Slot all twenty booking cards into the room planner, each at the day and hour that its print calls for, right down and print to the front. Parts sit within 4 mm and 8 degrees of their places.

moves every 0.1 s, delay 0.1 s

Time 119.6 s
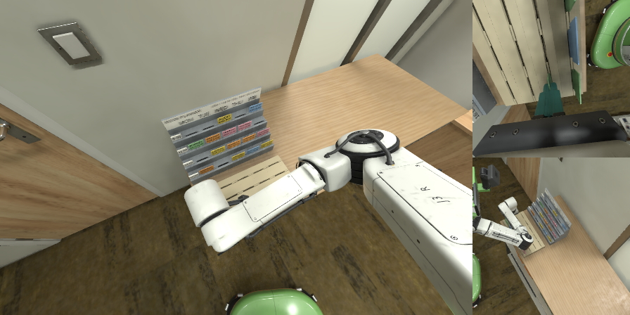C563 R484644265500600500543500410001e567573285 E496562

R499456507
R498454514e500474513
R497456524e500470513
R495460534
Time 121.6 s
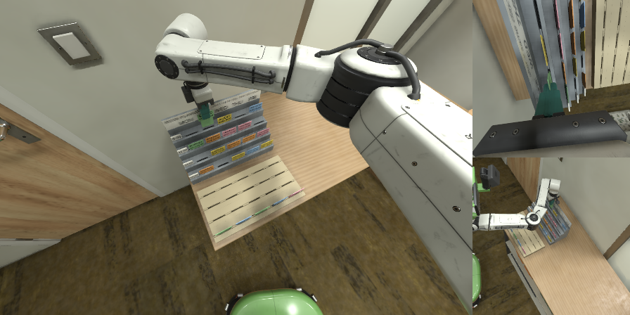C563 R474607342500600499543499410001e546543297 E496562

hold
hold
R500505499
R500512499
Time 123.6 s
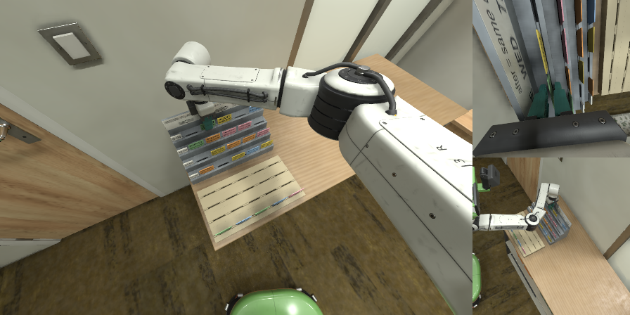C563 R474616342500600500543500410016e546547296 E496562

R524468483e536485503
R534477477e548490499
R540489471e551499495
R543499469e554504490
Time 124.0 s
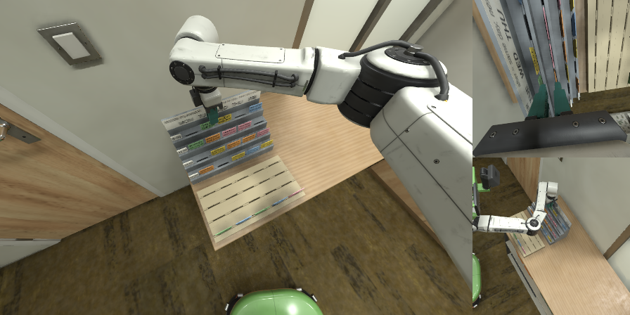C563 R484605335500600501543500410016e564544296 E496562

R544503469e552506487
R544507469e549508484
R544510469e548508481
R543512469
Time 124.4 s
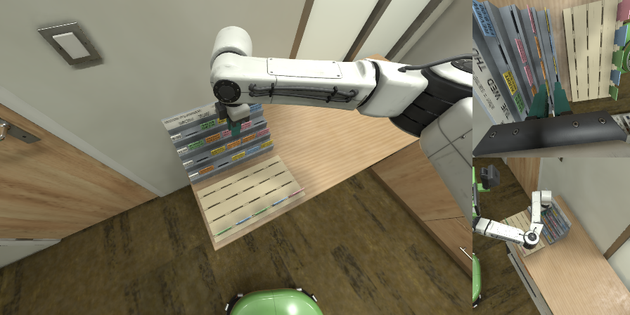C563 R501605323500600501543501410016e581546291 E496562

R542513469
R542514470
R542516470
R541517470
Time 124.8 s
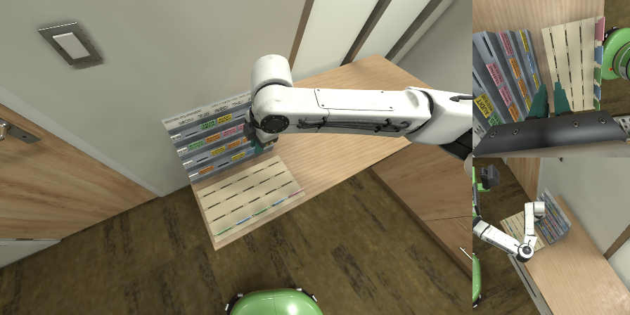C563 R521612309500600500543500410016e604551277 E496562

R541518471e537507466
R540520472e537506463
R539523472e533506462
R538525473500500500500
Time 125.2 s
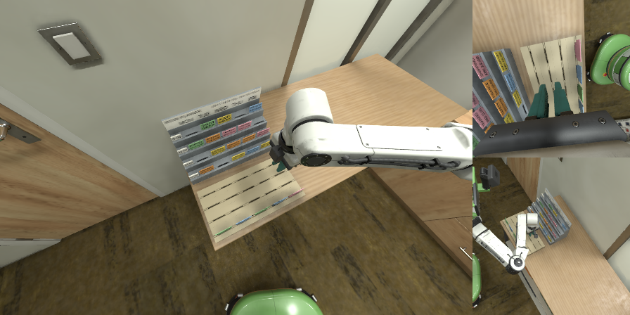C563 R538620297500600500543500410016e619554262 E496562

R536527474
R531530478
R523530483
R513524491
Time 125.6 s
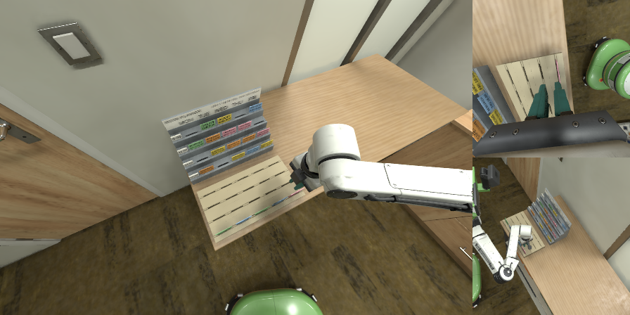C563 R552632286500600500543500410016e627559246 E496562

R505515496
R501507499
R500502500
hold
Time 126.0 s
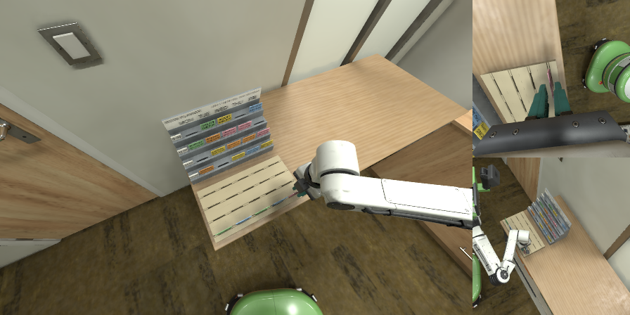C563 R554638285500600500543500410016e628560244 E496562

hold
R500508500
R500516501
R500517500
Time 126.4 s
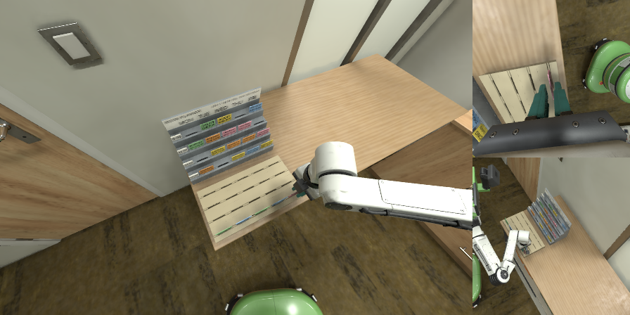C563 R554641285500600500543500410016e627562244 E496562

R500512500
R501506500
hold
hold
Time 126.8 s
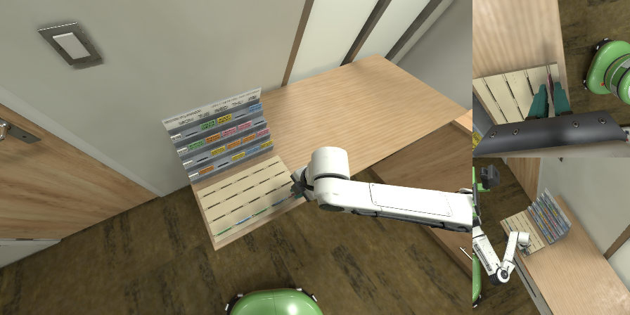C563 R554645285500600500543500410016e626564244 E496562

R500499500500500500484
hold
hold
hold
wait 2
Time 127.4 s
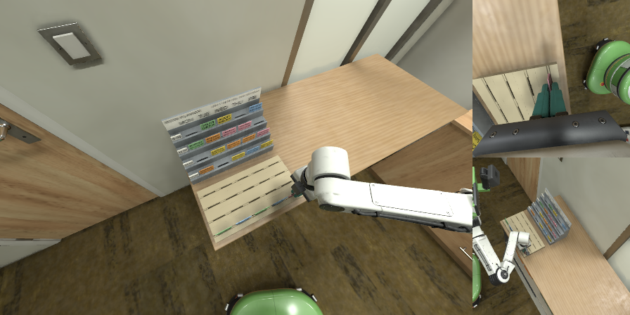C563 R554645285500600500543500410001e626564244 E496562

hold
hold
R499484500
R499467500
R496456502
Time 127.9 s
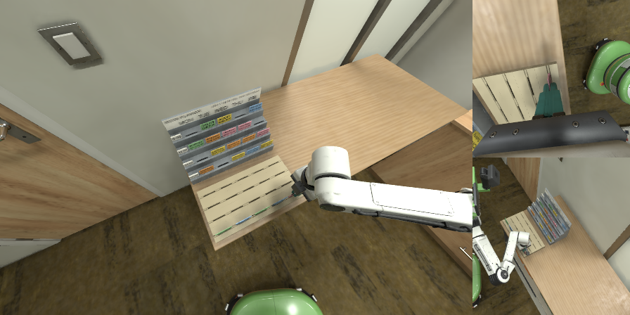C563 R554640285500600500543500410001e627560245 E496562

R490453505
R481454510
R474458514
R466464517
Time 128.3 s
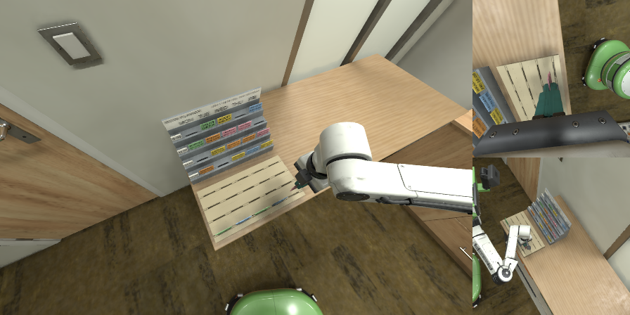C563 R548621288500600500543500410001e625552254 E496562

R461469519
R457476522
R456480523
R454484524
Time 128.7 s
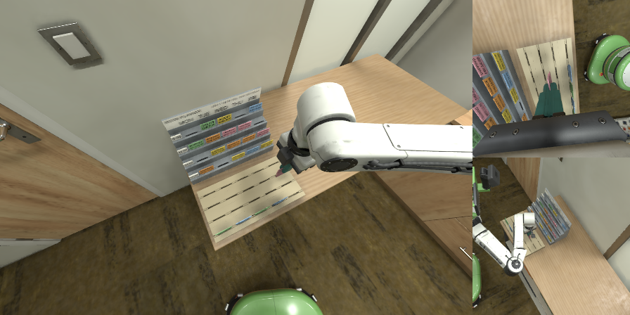C563 R532609297500600500543500410001e611548272 E496562

R454487524
R453491524e455493532
R452492524e454492529
R452494524e453494525
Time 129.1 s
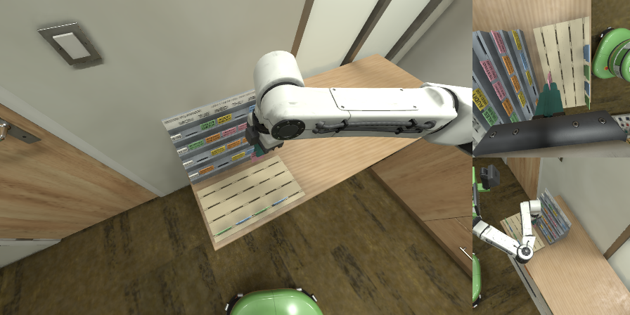C563 R515604306500600500543500410001e597546283 E496562

R452496525
R452498525
R452499524
R453500525
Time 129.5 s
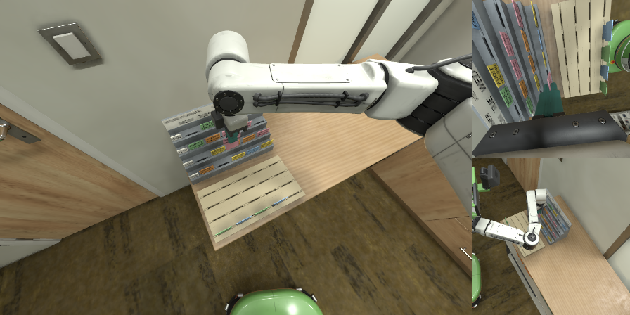C563 R492603318500600499543499410001e571544294 E496562

R453502525e449495509
R453504525e447495506
R453504524e446497502
R458506522e449499499
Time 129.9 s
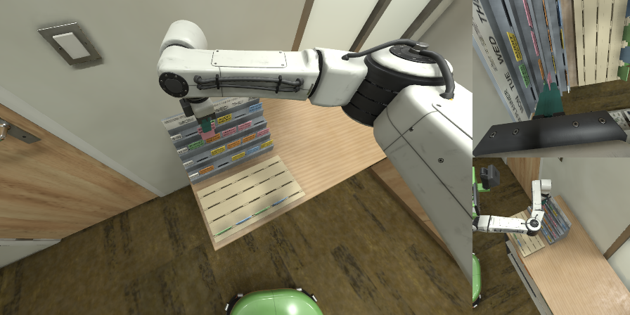C563 R471604328500600499543499410001e548542297 E496562

R465507519
R479507513
R490507506
hold
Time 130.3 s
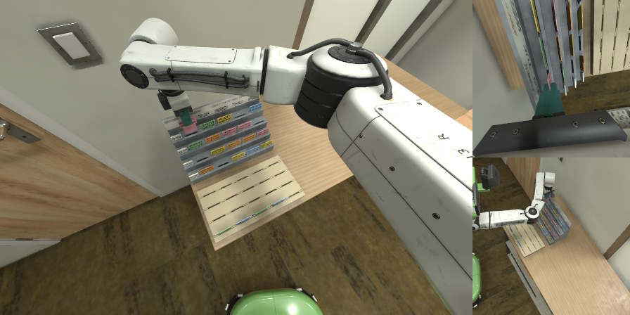C563 R459606335500600499543499410001e536542296 E496562

hold
hold
R501506500
R501513500
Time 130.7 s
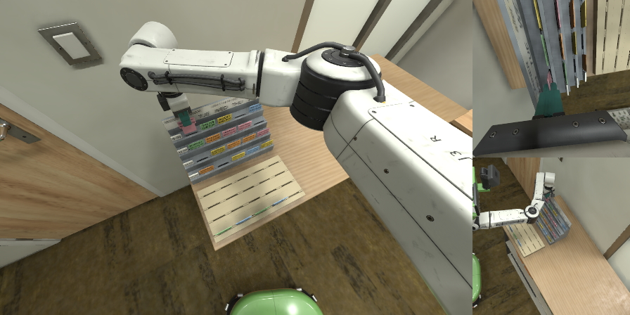C563 R458607335500600500543500410001e535543296 E496562

R500520500
R500523500
R500521500
R500515501
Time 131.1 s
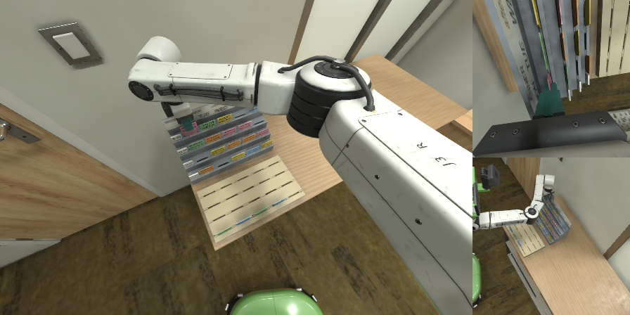C563 R458616335500600500543500410001e534549295 E496562

R500509500
R500504500500500500515
hold
hold
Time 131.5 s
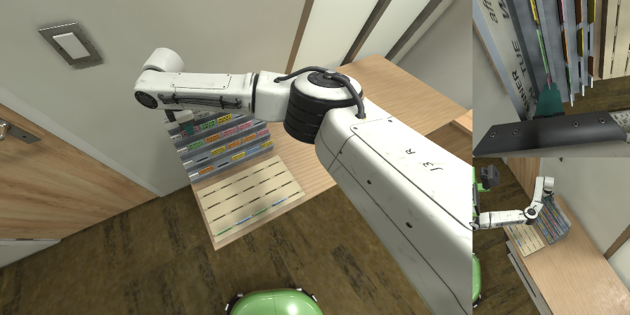C563 R458619335500600500543500410001e533550294 E496562

hold
hold
hold
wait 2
R501486500e503490503
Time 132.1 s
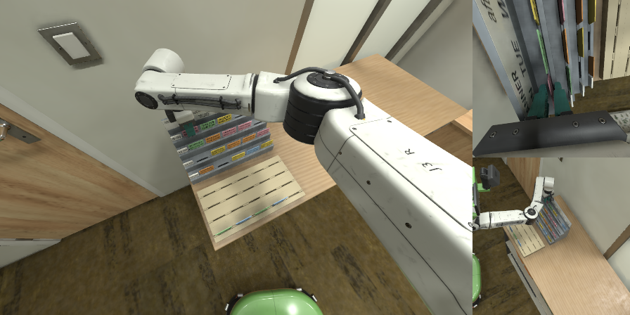C563 R458619335500600500543500410016e533550294 E496562

R503473498e508483505
R513467491
R523471482
R534481476
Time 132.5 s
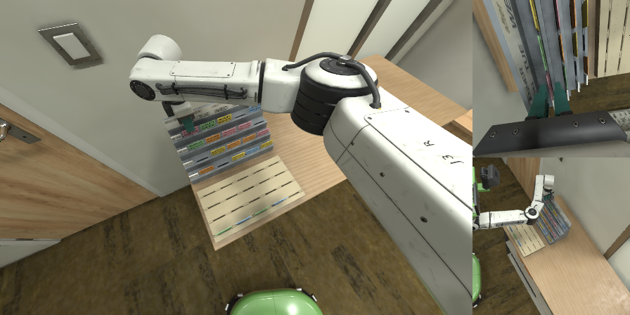C563 R462609333500600500543500410016e542544297 E496562

R539493472e550501501
R542503470e549505498
R542508470e548509494
R541511470e546511491
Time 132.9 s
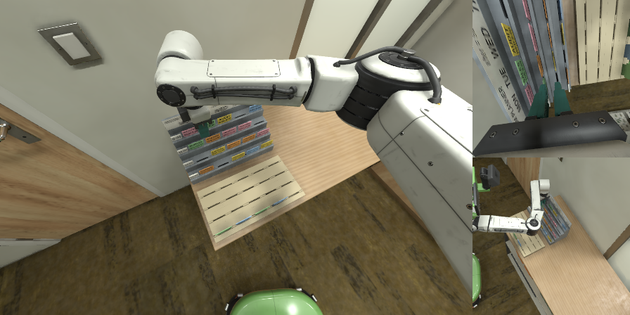C563 R478607321500600501543501410016e563546296 E496562

R540512470e543510489
R540514470
R540515471
R540516471
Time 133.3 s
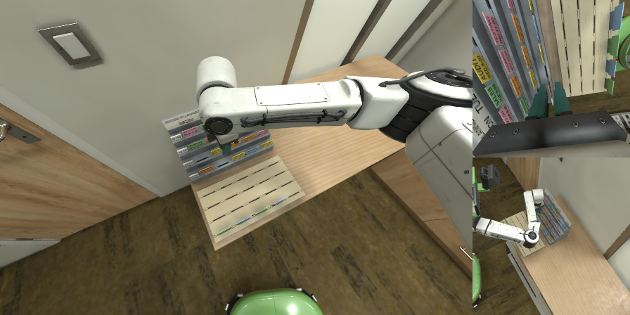C563 R495612309500600500543500410016e582551290 E496562

R540517472
R539518472
R538518472e537508476
R538519472e537506474
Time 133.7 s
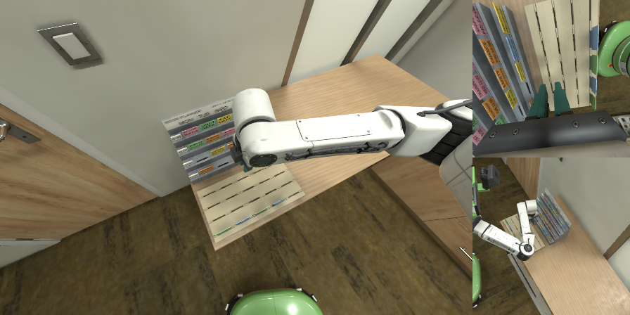C563 R512620296500600500543500410016e598556279 E496562

R538520472
R538521473
R537522474
R534523476
